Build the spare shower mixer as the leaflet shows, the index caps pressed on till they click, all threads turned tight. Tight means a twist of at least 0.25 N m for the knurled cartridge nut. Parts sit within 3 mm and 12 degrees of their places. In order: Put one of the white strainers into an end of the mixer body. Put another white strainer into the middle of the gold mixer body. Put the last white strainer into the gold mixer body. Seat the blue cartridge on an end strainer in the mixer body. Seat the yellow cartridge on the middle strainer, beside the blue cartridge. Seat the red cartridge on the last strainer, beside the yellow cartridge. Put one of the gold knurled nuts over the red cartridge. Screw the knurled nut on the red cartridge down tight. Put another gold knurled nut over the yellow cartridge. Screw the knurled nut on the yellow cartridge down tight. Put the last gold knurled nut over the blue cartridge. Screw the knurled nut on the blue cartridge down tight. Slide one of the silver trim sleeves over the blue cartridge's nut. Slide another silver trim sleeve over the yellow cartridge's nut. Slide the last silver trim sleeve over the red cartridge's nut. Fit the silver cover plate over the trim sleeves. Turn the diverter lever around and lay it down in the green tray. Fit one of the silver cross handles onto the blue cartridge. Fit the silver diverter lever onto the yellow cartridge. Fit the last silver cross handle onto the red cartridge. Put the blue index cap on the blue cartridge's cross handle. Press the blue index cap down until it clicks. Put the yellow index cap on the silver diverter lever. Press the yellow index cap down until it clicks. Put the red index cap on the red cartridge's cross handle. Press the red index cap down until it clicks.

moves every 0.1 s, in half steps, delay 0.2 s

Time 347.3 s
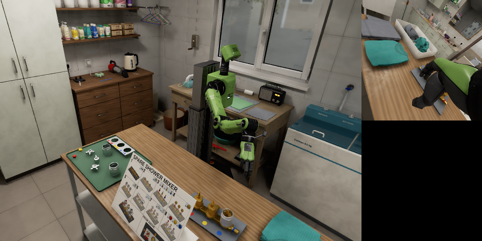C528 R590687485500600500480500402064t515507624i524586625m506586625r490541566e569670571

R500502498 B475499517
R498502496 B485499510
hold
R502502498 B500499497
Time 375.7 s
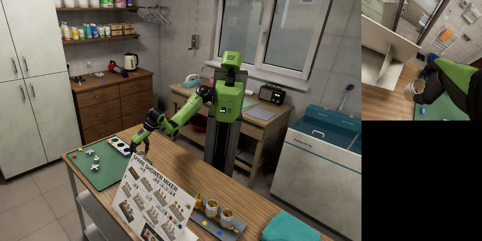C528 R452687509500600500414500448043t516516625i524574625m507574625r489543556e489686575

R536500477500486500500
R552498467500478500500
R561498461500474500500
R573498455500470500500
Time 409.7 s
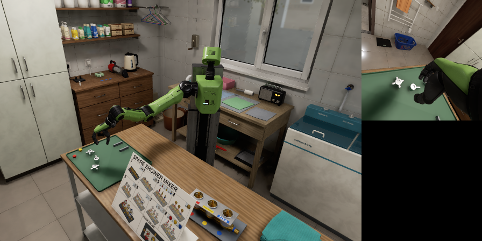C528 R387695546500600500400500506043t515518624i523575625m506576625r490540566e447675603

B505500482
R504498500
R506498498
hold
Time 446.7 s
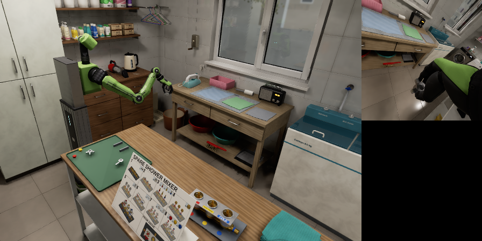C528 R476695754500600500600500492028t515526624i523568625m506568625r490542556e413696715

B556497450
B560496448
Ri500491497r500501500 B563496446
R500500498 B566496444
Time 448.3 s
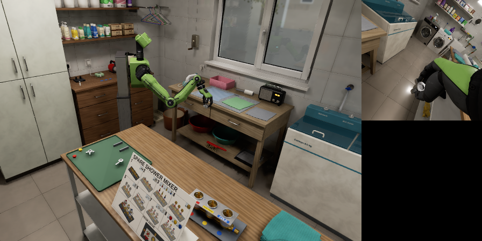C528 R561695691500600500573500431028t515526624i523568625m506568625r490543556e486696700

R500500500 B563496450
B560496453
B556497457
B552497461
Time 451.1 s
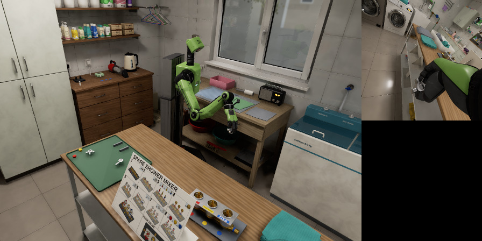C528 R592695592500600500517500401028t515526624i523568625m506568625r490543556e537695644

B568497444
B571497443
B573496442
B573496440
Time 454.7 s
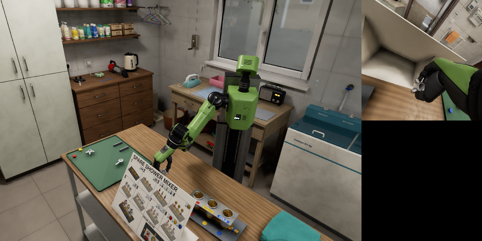C528 R483695485500600500414500449028t515526624i524568625m506568625r490543556e511696552

R504498500
hold
hold
hold
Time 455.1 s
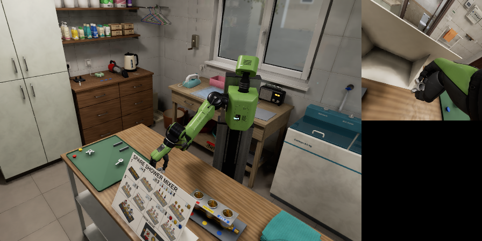C528 R480695486500600500413500451028t515526624i524568625m506568625r490543556e509696553

hold
hold
hold
hold
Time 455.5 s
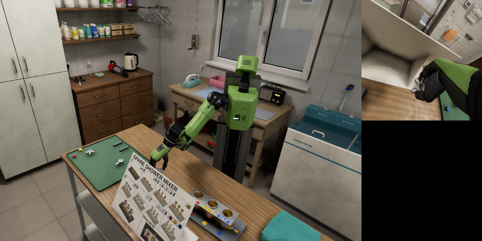C528 R480695487500600500413500451028t515526624i524568625m506568625r490543556e509696554

hold
R516498490500492500500
R532498480500484500500
R548498467500476500500
R557498461500470500500
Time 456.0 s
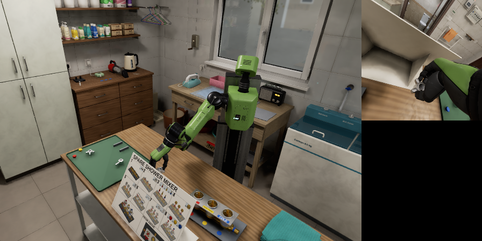C528 R481695486500600500414500450028t515526624i524568625m506568625r490543556e509696553

R563500457500468500500
R567498453500466500500
R571498451500466500500
R575500449500466500500
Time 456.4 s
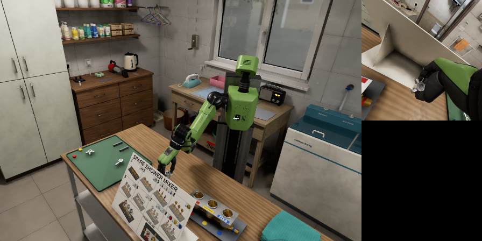C528 R492695479500600500426500433028t515526624i524568625m506568625r490543556e517697548

R577498447498466500500
R577498447498466500500
R579498447500466500500t503520494
R579498447500466500500
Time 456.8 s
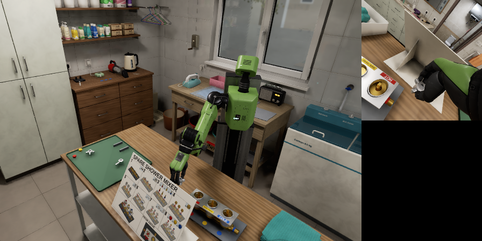C528 R508695468500600500445500416028t515526624i524568625m506568625r490543556e528697541

R579500447500468500500
R581500447498470500500
R579498447498472500500
R579498447500472500500
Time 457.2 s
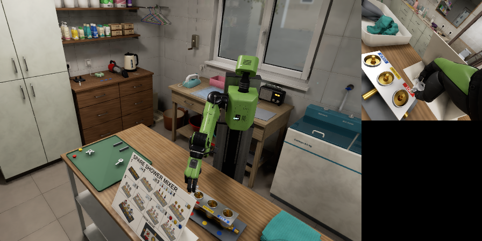C528 R524695457500600500468500405028t516526624i524568625m506568625r490543556e539694534

R579498447500474500500
R577500449498476500500
R569498453498480500500
R563498459500484500500
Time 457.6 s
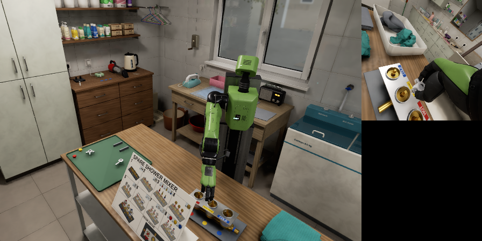C528 R541695445500600500489500401028t516526624i524568625m506568625r490543556e549688528

R552498467500488498500
R540500475498492500500
R520498488498496500500
R508498498
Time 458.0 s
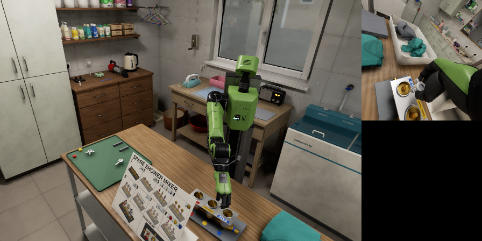C528 R555695436500600501502501400028t516526624i524568625m506568625r490543556e556680524

hold
hold
hold
Rt501520494
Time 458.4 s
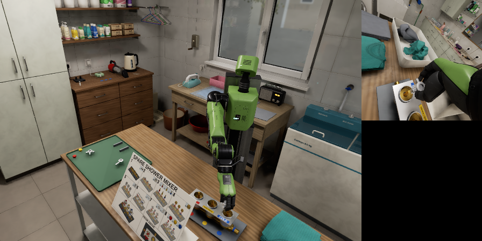C528 R557695435500600500504500400028t516526624i524568625m506568625r490543556e557679523

hold
R498498500
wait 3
R512510506500500498500
R522520512502502494500
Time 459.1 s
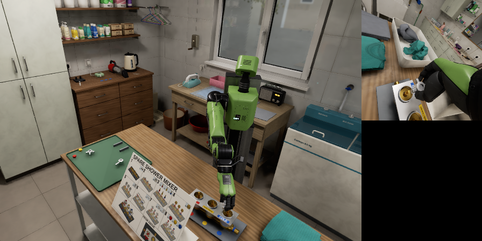C528 R557695434500600500504500400028t515526624i524568625m506568625r490543556e557679523

R518522508
R508516502
R502510500
hold
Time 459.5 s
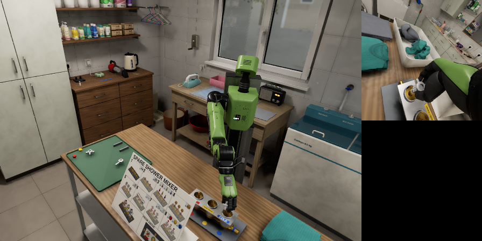C528 R560698436503600501503501400028t515526624i524568625m506568625r490543556e559682525

hold
hold
R502500502
hold
R502502502
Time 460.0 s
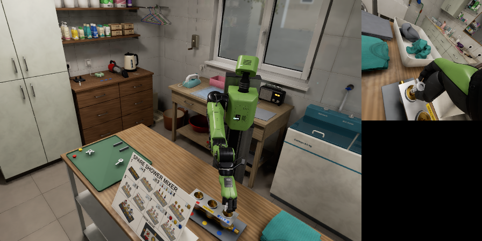C528 R560699436503600501503501400028t515526624i524568625m506568625r490543556e559683525

R502506500
R502510500
R500510500500500500500
R500508500
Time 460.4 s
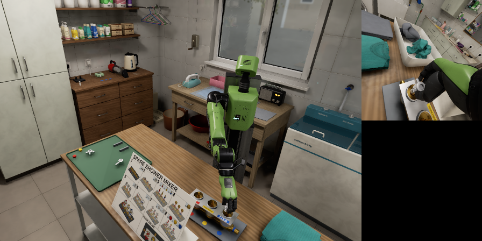C528 R561700436503600501503501400028t515526624i524568625m506568625r490543556e559683525

R500510500
R502510500
R502510500
R500510500
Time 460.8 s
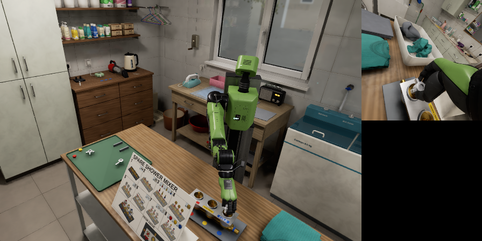C528 R561703436503600501503501400028t515526624i524568625m506568625r490543556e559684526

R500510500
R502508500
hold
hold
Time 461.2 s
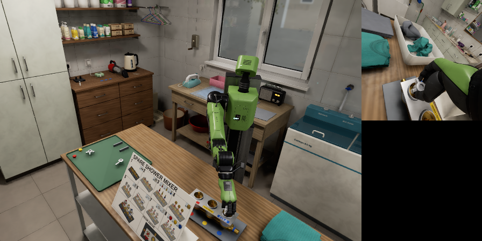C528 R561705436503600501503500400028t515526624i524568625m506568625r490543556e559686526

hold
Rt501510498i500496500m499495499
R500502500t500501500i500500501m500499500
Rt500498500i500501500m500501500
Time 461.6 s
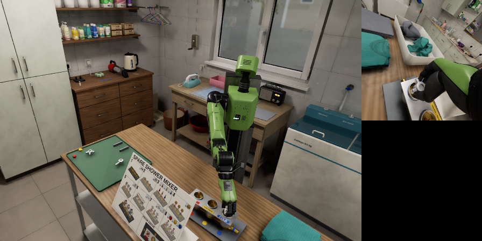C528 R561705436503600500503500400028t515526624i524568625m506569625r490543556e559686526

Rt500497500i500503500m500503500
Rt500497500i500504499m500504500
R500498500t500495500i500506500m500505500r500499502
R500486500m500504500r500498506
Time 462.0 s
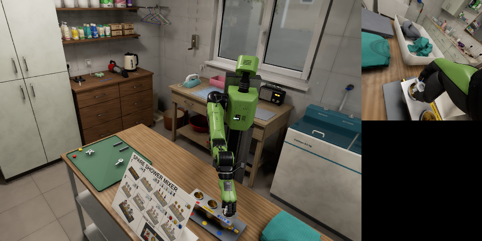C528 R561705436503600501503501400033t515523624i524570625m506571625r490543556e559686526

R500472500i500502500r500497507
R502460500498496502500r500498506
R502450500498494504500r500499505
R502452500500494504500r500500503
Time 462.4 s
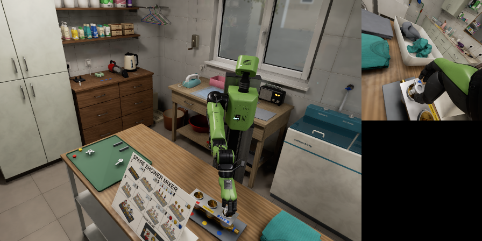C528 R561701436503600501503500400042t515519624i524575625m506575625r490540562e559684526

R502462500500496504500
R500478500i500501500
hold
hold
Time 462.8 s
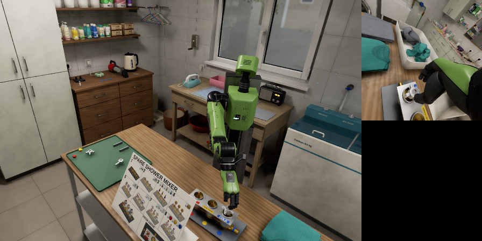C528 R561692436500600500507500400042t515518624i524575625m506576625r490540566e559679523

hold
B497500495
B490500481
B481501461
R498494506 B474502443
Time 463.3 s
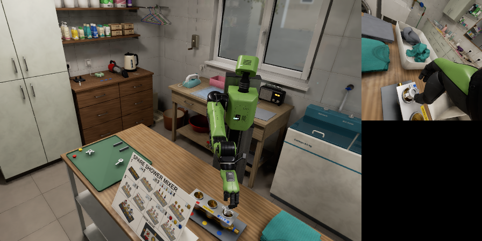C528 R561692436500600500507500400043t515518624i524576625m506576625r490540566e559679524

R496494508 B471502435
B474502440
B482502454
B492501475
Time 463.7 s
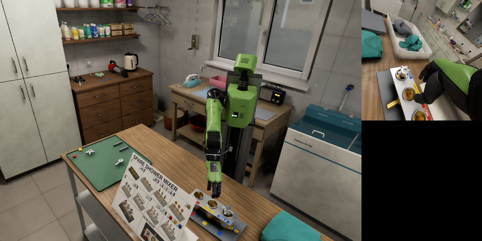C528 R542691453500600500495500400043t515518624i524576625m506576625r490540566e551679539

R502504494
R502504494
hold
hold
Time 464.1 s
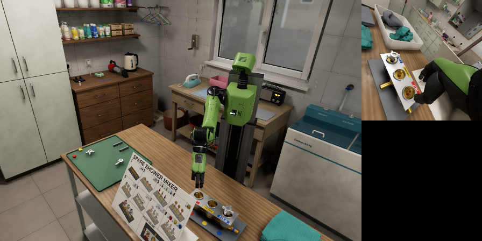C528 R529691463500600500487500401043t515518624i524576625m506576625r490540566e546679549

hold
hold
hold
R484500512500504500500 B500500500
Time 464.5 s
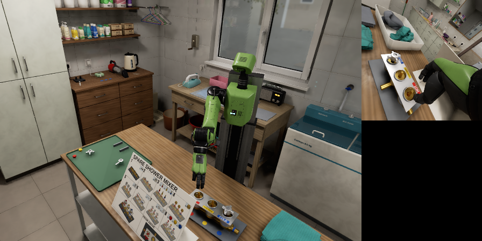C528 R530692463500600500487500401043t515518624i524576625m506576625r490540566e546679548

R466500526500510500500
R449500539500516500500
R435500547500520500500
R425500553500524500500
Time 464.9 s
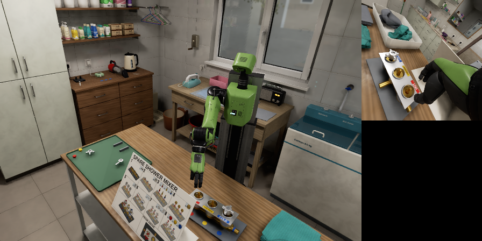C528 R527692465500600500484500401043t515518624i524576625m506576625r490540566e544681549

R419502559502528500500
R413500561502530500500
R413500563500532500500
R413500563500532500500
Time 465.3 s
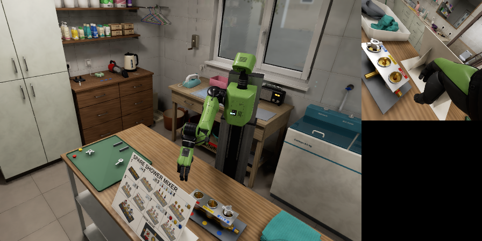C528 R511692476500600500467500406043t515518624i524576625m506576625r490540566e536687555

R413500563502534500500
R413500563502534500500
R413500563500534500500
R413500563500536500500
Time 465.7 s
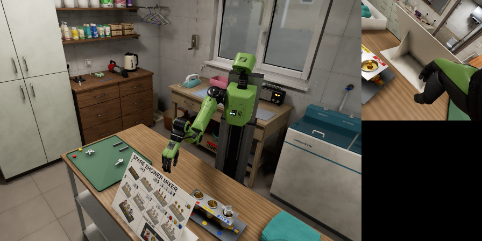C528 R493692489500600500445500417043t515518624i524576625m506576625r490540566e525690562

R413500565500536500500
R413500565500536500500
R413500563500536500500
R413500563502534500500
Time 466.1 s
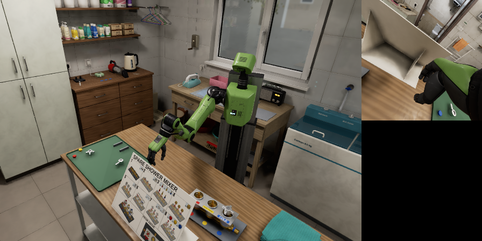C528 R474692503500600500425500434043t515518624i524576625m506576625r490540566e514691571

R415500563502534500500
R415500565500534502500
R415500565500534502500
R415500563500532500500
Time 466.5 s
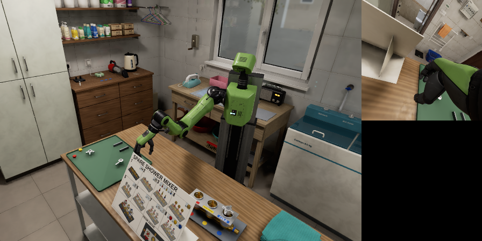C528 R455692516501600500410501457043t515518624i524576625m506576625r490540566e503688579

R413498563500530500500
R415500565500526502500
R417500565500524502500
R423500559500520500500
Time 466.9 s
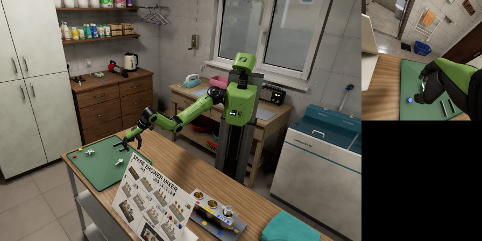C528 R437692529501600500402501479043t515518624i524576625m506576625r490540566e495683586

R431500553500516500500
R447500541500510502500
R460500531500506502500
R478498518
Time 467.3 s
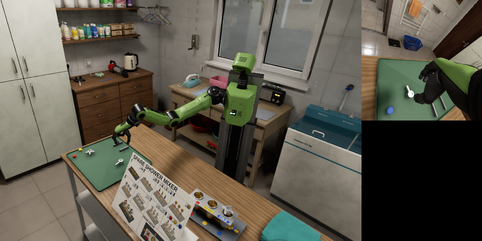C528 R419692541501600500400501495043t515518624i524576625m506576625r490540566e489676591

hold
hold
R502500500
R502504500
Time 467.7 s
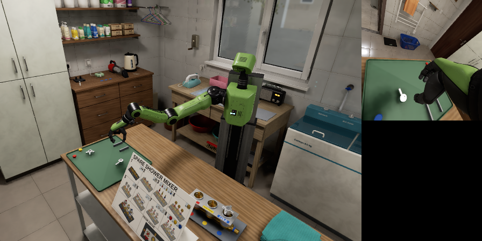C528 R414692545500600500400500498043t515518624i524576625m506576625r490540566e488673592

R502516498500502500500
R504532496500504500500
R504552496500504500500
R502566498500506500500
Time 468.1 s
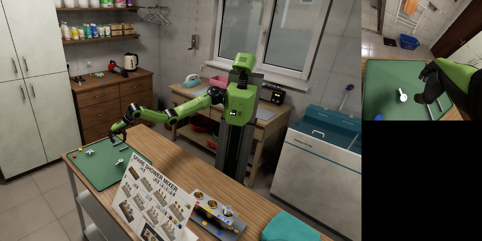C528 R414693545500600500400500498043t515518624i524576625m506576625r490540566e488674593

R500582500500506500500
R500586500500504500500
R500584500
R500576500
